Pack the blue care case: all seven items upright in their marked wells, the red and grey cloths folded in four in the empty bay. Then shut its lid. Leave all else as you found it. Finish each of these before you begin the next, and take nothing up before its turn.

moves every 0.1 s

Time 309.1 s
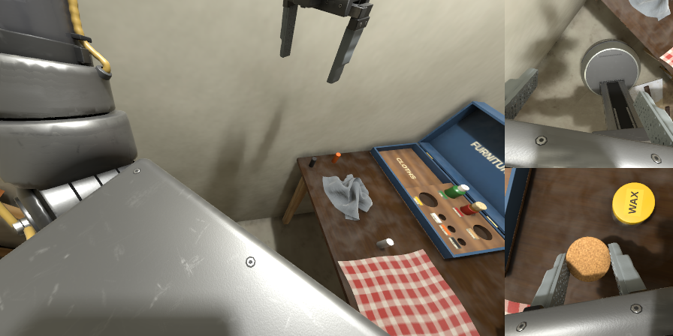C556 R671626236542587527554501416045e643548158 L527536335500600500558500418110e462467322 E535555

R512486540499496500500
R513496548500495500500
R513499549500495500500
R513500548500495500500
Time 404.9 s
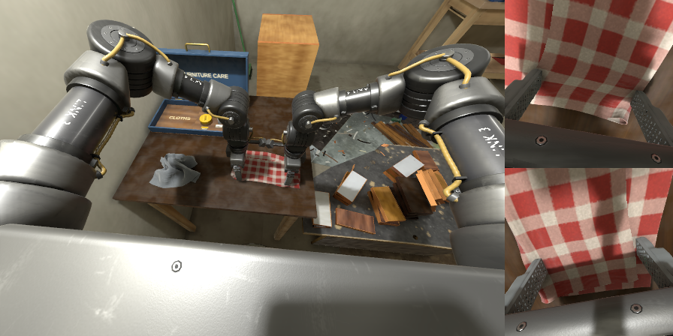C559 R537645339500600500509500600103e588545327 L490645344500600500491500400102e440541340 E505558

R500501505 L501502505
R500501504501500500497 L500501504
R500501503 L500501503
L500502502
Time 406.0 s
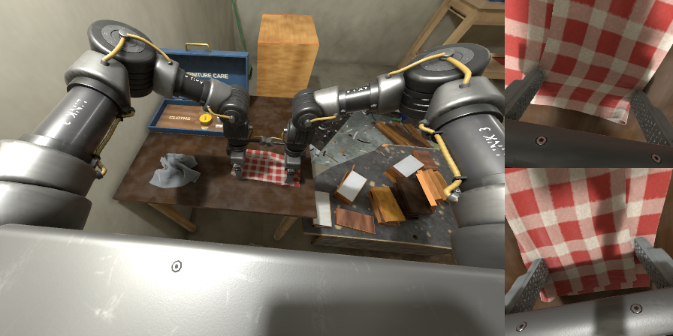C559 R537645340500600500509500600101e588544326 L490645345500600500491500400102e440541340 E505558

R501489501501500500479 L499489501500500500490
R502490501 L498490502500500500490
R504494501500500500460 L497494504500500500469
R505498502499500500461 L497498506
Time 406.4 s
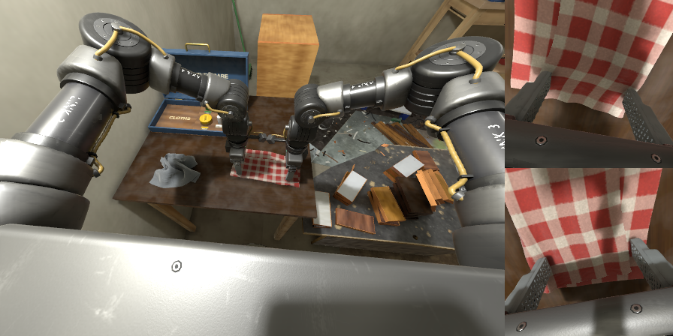C559 R538642341500600501509499600085e589542326 L490641346500600500491500400075e439539340 E505558

R506499503500500500460 L497500507500500501465
R506500502500500500470 L496500506
R506500501500500500474 L496500505499500500483
R505503501 L497502505
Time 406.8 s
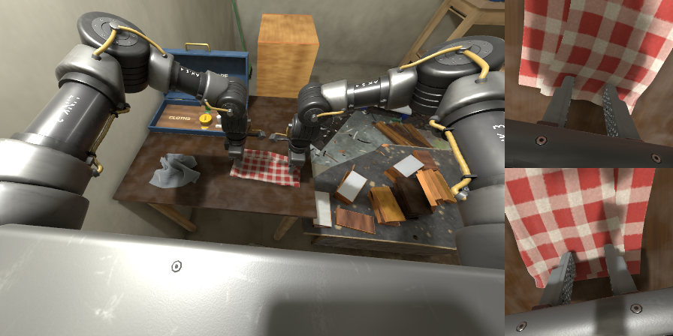C559 R540641341500600500509500600030e591542326 L488641349500600500491500400030e438539339 E505558

R504505502 L497506504
R502508501 L499508502
R501508500 L500508501
R500507499 L501506500
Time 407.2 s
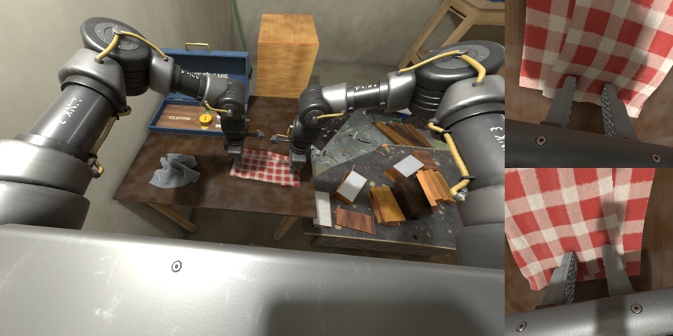C559 R541644342500600500509500600030e591543325 L488644350500600499491499400030e438541339 E505558

R500505500 L500505500
hold
R500502500 L500502500
hold
hold
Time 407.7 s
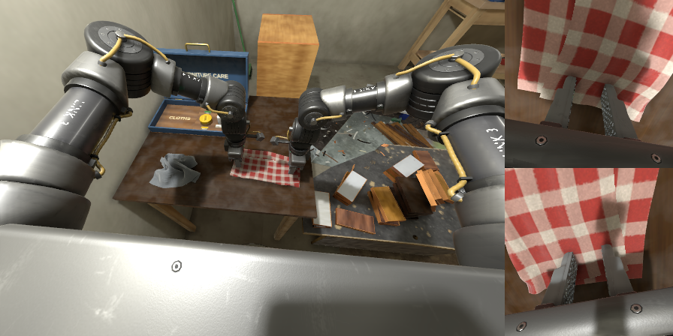C559 R541645342500600500509500600030e591545326 L488645350500600500491500400030e438542340 E505558

R500501502 L500502502
R500501504 L500502503
R500501505 L500502505
R501501505 L500502505
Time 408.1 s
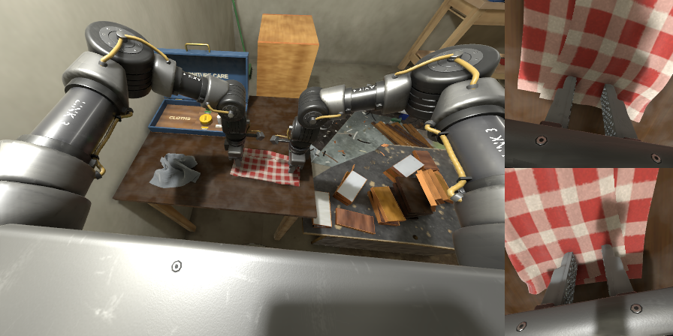C559 R541645343500600500509500600030e591545326 L488645351500600499491499400030e438542340 E505558

R501501505 L500502505
R501501506 L500502505
R500501506 L501502505
R500501505 L501502505
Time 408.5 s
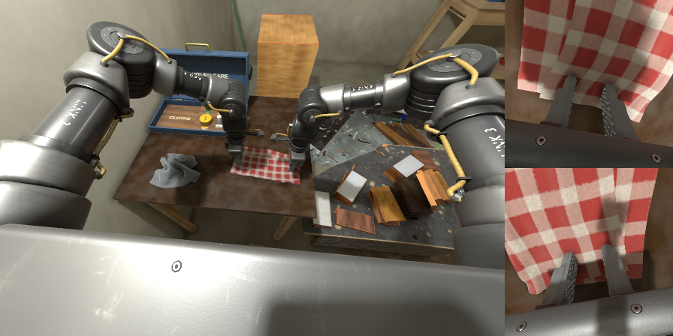C559 R541645345500600500509500600030e590545326 L488645353500600500491500400030e439542340 E505558

R500501503
hold
hold
R500499501 L500500501
R500497501 L500498501
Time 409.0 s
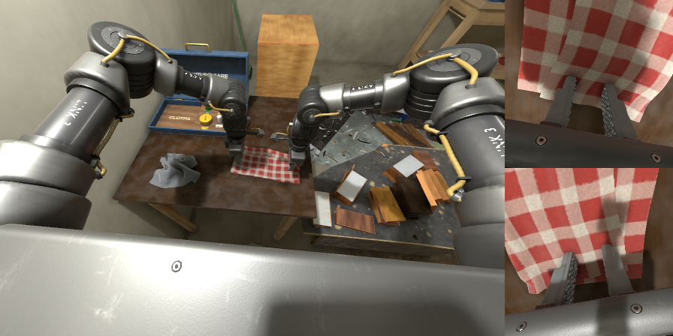C559 R541645345500600500509500600030e590544326 L488645354500600499491499400030e439542340 E505558

R500493501 L500493501500500500500e501491499
R501489500500501500500 L500489500500501500500
R501486501500504500500e501487499 L501486501500504500500
R501487503500507500500e501488499 L501487502500507500500
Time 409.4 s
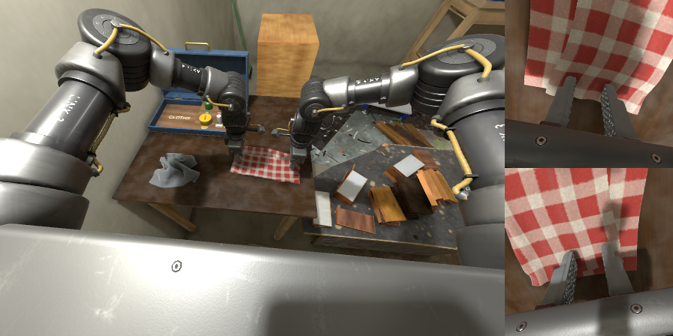C559 R542640346500600500513500599030e591541326 L488640354500600499488499401030e439538339 E505558

R501492504500512500500 L501492505500512500500
R502496504500516500500 L500497505500516500500
R502498504500518500500 L501499506500518500500
R502500504500518500503 L502499506500519500500
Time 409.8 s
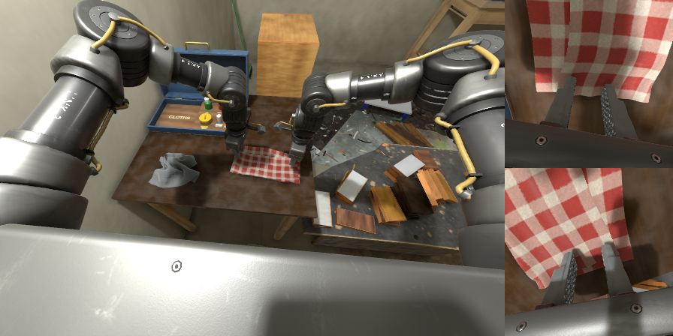C559 R542638347500600500533500594030e592540325 L489638356500600499467499406030e440535339 E505558

R501500505500519500500 L502499506500519500500
R502500505500519500500 L502500506500519500503
R502500505500519500500 L501500507500519500500
R502500505500518500500 L501500507500518500500
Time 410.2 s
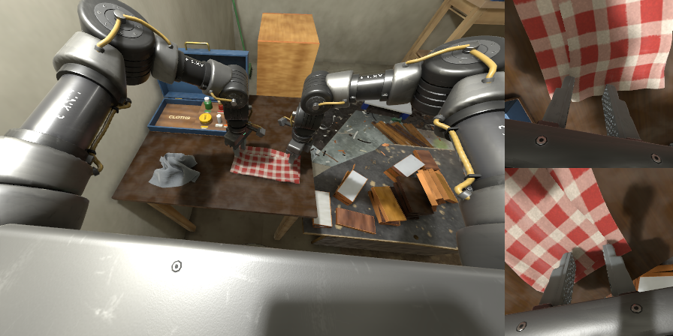C559 R543638349500600500556500583033e592541325 L489638359500600499444499417033e443534339 E505558

R502500505500518500500 L502500506500518500500
R502500505500518500500 L502500506500518500500e503501500
R502500505500519500500 L501500506500519500500e500504501
R502500505500519500500 L501500506500518499500e502501500
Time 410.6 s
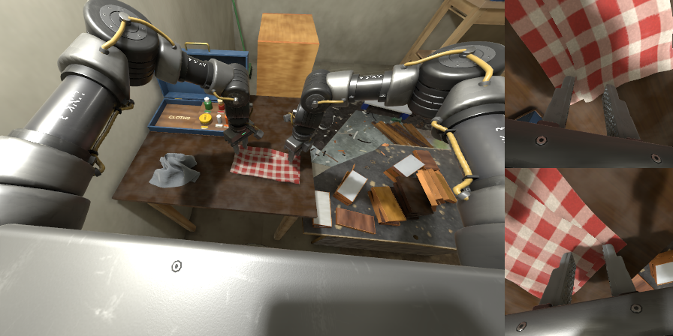C559 R544639352500600500576500566033e592543325 L490639361500600499425499434033e444535339 E505558

R501500505500518500500 L501500507500518499500e503501500
R501500505500518500500 L502500507500519500500e503503500
R502499505500519500500 L502499506500519500500e503503500
R502500505500519500503 L502500506500519500500e504502500
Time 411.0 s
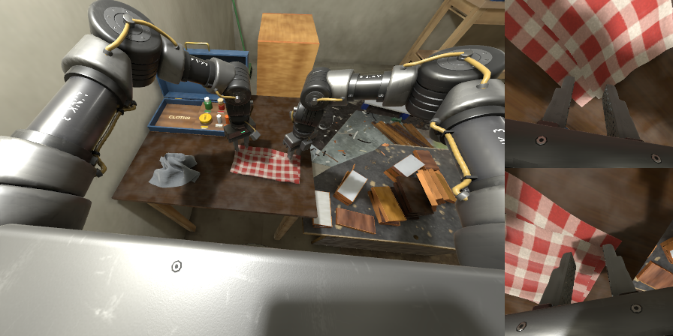C559 R544638353500600500588500547033e592544325 L491638363500600499412499453033e445535339 E505558

R502500505500518500500 L501500507501518500500
R502500506500518500500 L502500506501518500500
R502500505500519500500e499498501 L502500506500518500500e503503500
R502500505500519500500e498493499 L501499506500519500503e502505501
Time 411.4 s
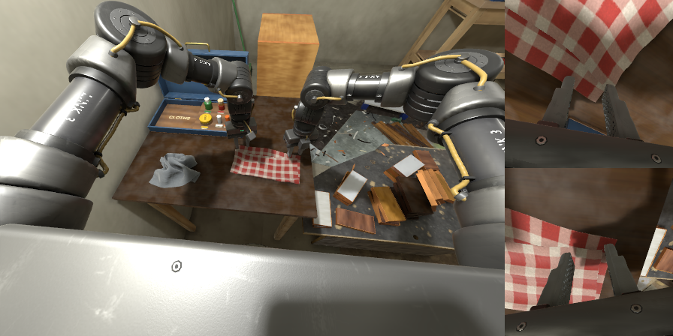C559 R545639356500600500598500520036e592546325 L491639366500600500402499480033e447535339 E505558

R502499505500518500500e498495500 L501500506500518500500e503502500
R501499505500517500500e499500500 L501500506500518500500e503502500
R502500504500516500500 L501500505500516500500e503503500
R502501503500513500500 L501500504500513500500e502503500
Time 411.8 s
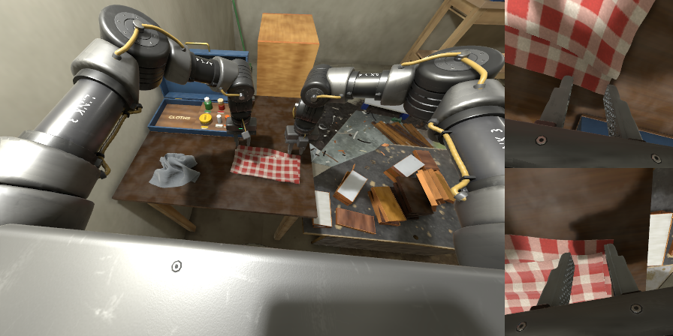C559 R546639357500600500600500497036e592545326 L492639369500600500400500503036e448536339 E505558

R501500502500509500500 L501500503500508500500
R500499501500505500500 L501500502500505500500
hold
R500500500
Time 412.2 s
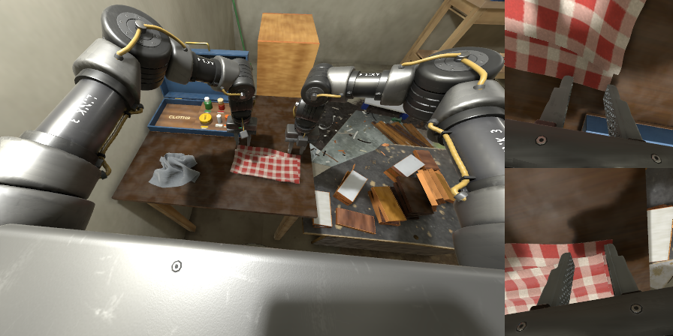C559 R546638358500600500600500490036e592545325 L492638369499600500400500509036e449536338 E505558

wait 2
R500502500 L500502500
R500504500 L500504500
R500508501 L500508500
R500511501 L500511500500500499500
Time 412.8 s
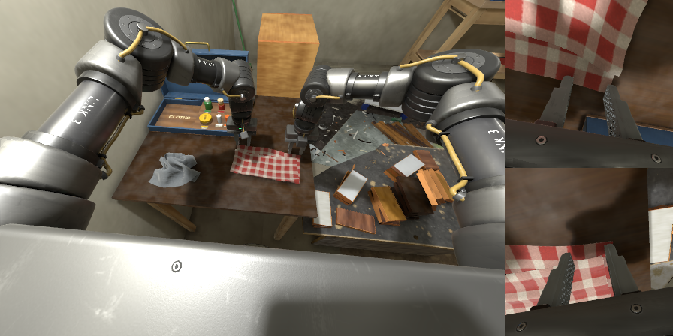C559 R546640358500600500600500491036e591546326 L492640369499600500400500509036e449538339 E505558

R500512501 L500511500
R500510500 L499509501
R499507500 L500507500
R500504500 L500505500
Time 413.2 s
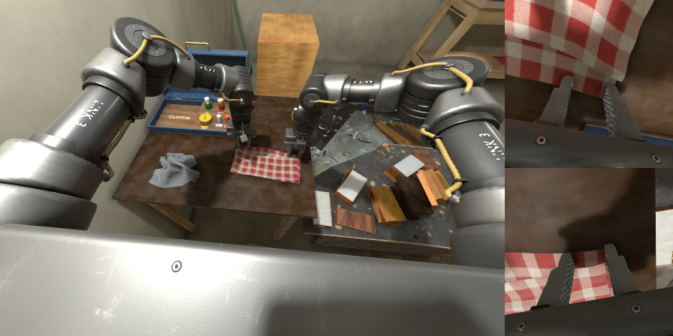C559 R546644358500600500600500491036e591549326 L492644369500600499400500509036e449541339 E505558

R500503500 L500503500
L500502500500500500497
L500502500500500500496
L500502500500500500509
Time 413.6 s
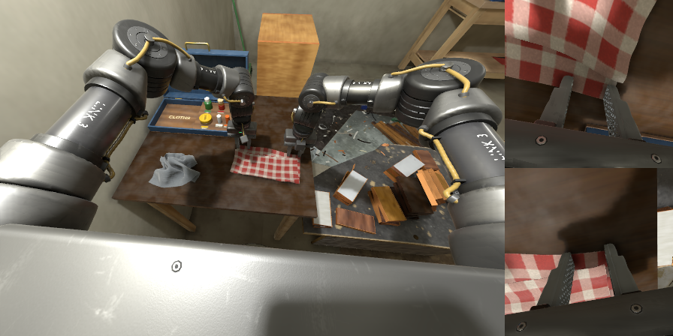C559 R546644359500600500600500491036e591550326 L492644370500600500400500509033e449541339 E505558

hold
hold
hold
hold
hold
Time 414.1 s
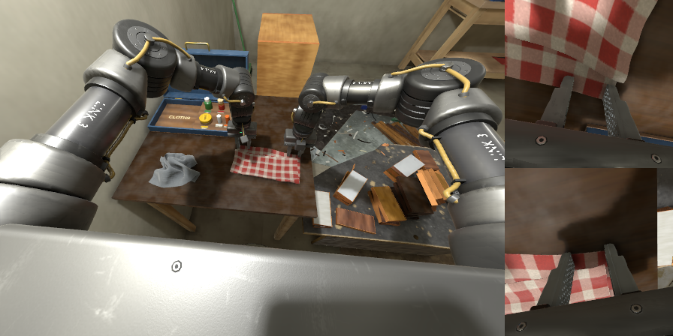C559 R546644359500600500600500491036e590549326 L492644370500600500400500509035e449541339 E505558

R499501500500500500494 L500502500500500500495
R499501500500500500490 L501502500500500500490
R498501500 L502502500
R497501500500500500490 L502502500500500500494
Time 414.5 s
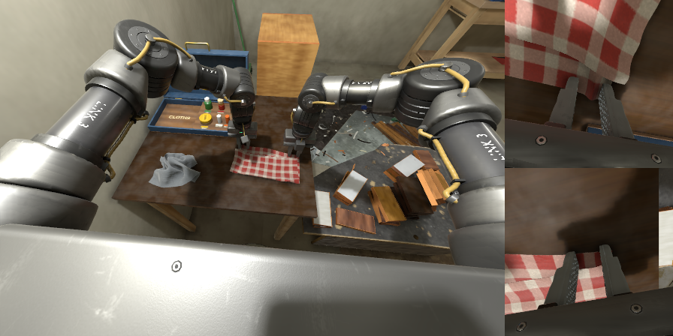C559 R546644359500600500600500491020e590549326 L493644370500600500400500509020e450541339 E505558

R496501500 L503502500
R497501501500500500497 L503502500500500500495
R497501501 L504502499
R496501501500500500492 L504502499500500500493
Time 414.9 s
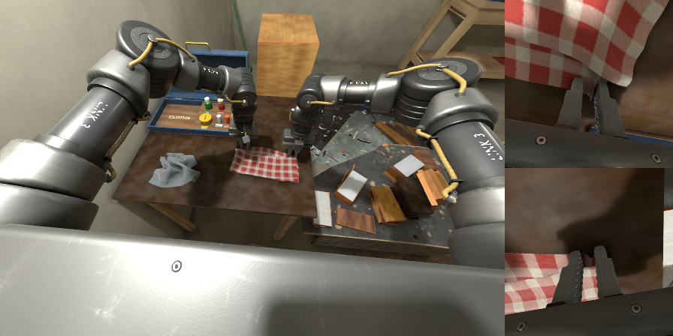C559 R544644359500600500600500491009e589550326 L494644370500600500400500509009e451541339 E505558

R494501500500500500492 L506502499500500500493
R493501500500500500495 L507502499500500500495
R494501501 L507502499
R496501501
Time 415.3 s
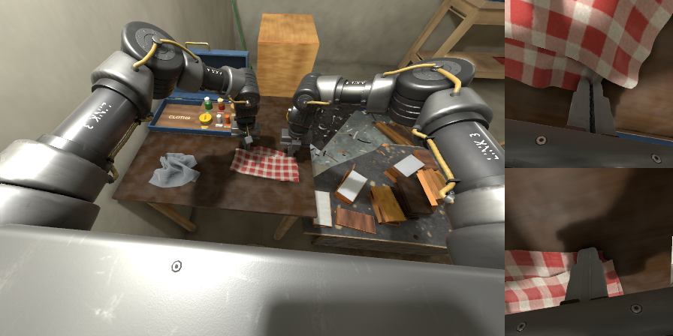C559 R542644359500600500600500491000e587550327 L496644369500600500400500509002e453542339 E505558

L502502500
hold
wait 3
R499499500 L501499500
R499496500 L501497500
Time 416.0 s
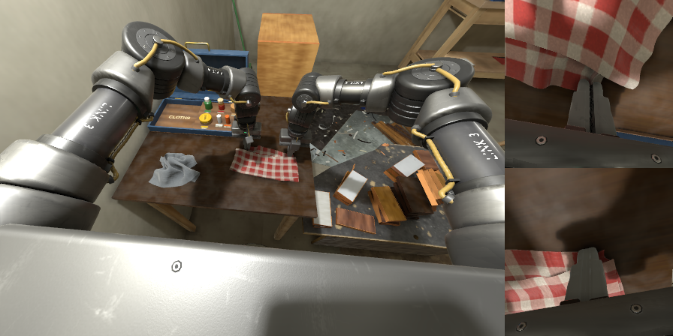C559 R542644359500600500600500491000e587550327 L497644369500600500400500509002e453542338 E505558

R500494500 L500494500
R500493500 L499493500
R500492500 L500492500
R500493500 L500493500
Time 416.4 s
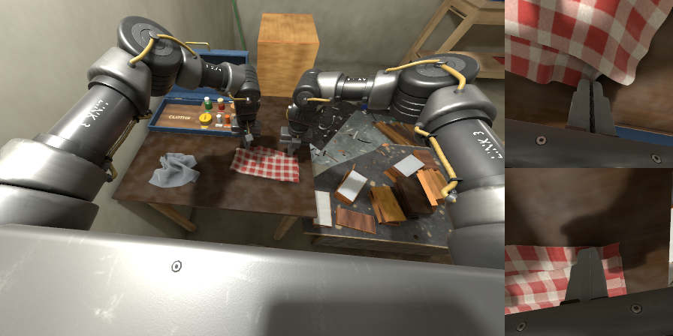C559 R542642359500600500600500491000e587548327 L496642369500600500400500509002e453540338 E505558

hold
hold
R500499500 L500500499
hold
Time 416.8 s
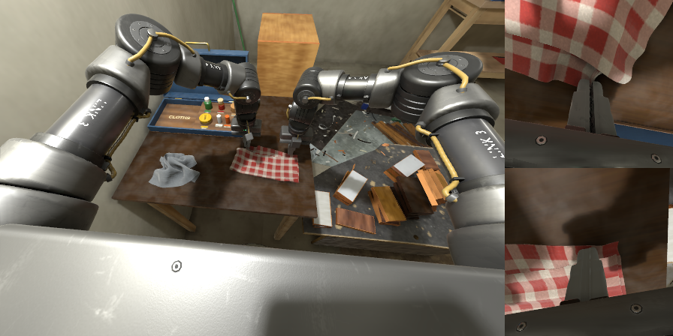C559 R542641359500600500600500491000e587547327 L496641369500600500400500509002e452539338 E505558

hold
hold
R500501500500500500510
R501501500500500500508
hold
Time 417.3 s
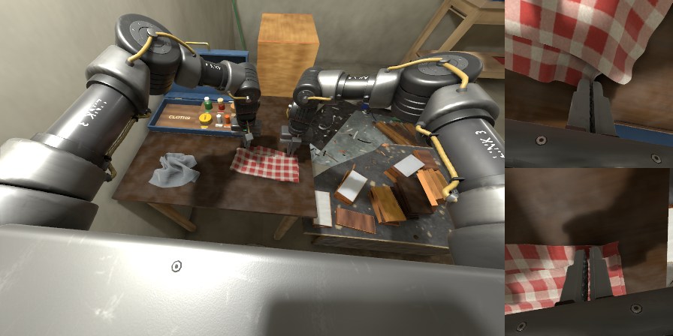C559 R542641359500600500600500491010e587547327 L496641369500600500400500509002e452539338 E505558

hold
R500500500500500500519
R501501500
R502501499500500500537
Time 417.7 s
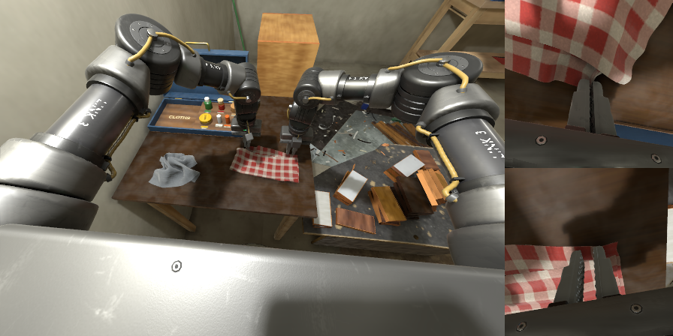C559 R542641359500600500600500491020e587548327 L496641369500600500400500509002e452539338 E505558

R503502499
R503502499500500500519
R502504500
R500505500
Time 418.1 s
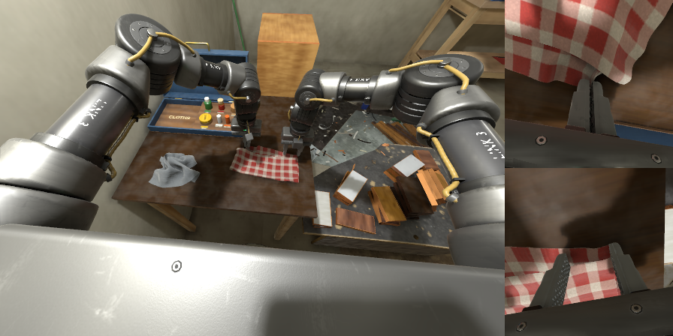C559 R543642359500600500600500491046e588548326 L496641369500600500400500509002e452539338 E505558

R500506500
R500505500
R500504500
R500503499
